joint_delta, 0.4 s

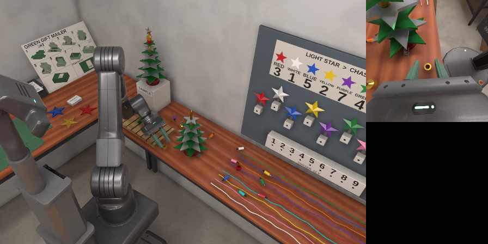R joints -32 49 104 -36 66 -22, 443 36 44, -11 -70 -70, -99 16 0, 40. Torso joints 427. Base. Camera -365 -581 1112, 62 39 -68, 53 -85 0

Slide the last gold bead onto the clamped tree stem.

R502514499499487504500 B500500500
